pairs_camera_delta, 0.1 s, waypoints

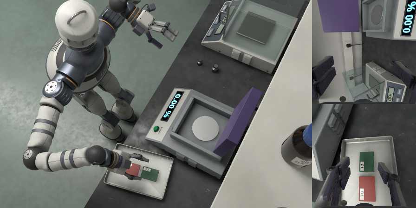R -64 259 1307, 63 34 69, -27 94 -22, 63. L 46 -231 1222, 78 57 25, -38 11 92, 119. Camera 1386, -8 -39 -92

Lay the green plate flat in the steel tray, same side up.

R: position x=-67 y=-45 z=-61 rotation rx=+0.1 ry=-0.3 rz=+0.0 grip=+46 | L: position x=+0 y=+0 z=+0 rotation rx=+0.0 ry=-0.5 rz=+0.3
